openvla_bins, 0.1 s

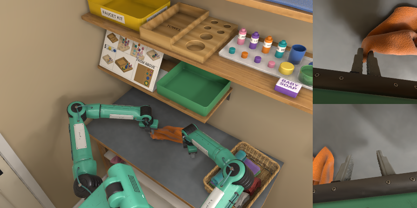R 204 276 1516, 13 62 77, 9 77 -63, 49. L -31 176 1643, 14 59 79, 97 8 -23, 9. Base. Camera 1362, -4 -70 -71

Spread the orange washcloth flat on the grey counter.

125 121 142 127 121 118 107 128 128 128 128 128 128 10 128 128 128
